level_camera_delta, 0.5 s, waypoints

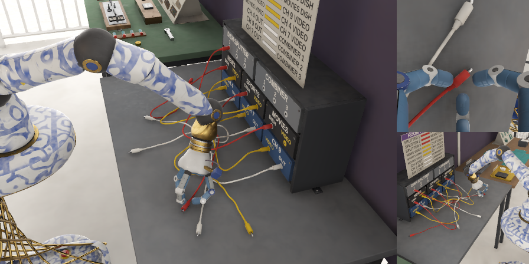R -39 789 726, -25 85 -46, -96 -27 2, 28, tips 0 -22 133, 19 11 133, -19 11 133. Base. Camera 1628, 0 60 80, 100 1 0

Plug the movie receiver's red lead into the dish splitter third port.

R500514496500500500501t500500500i500501500m500500500
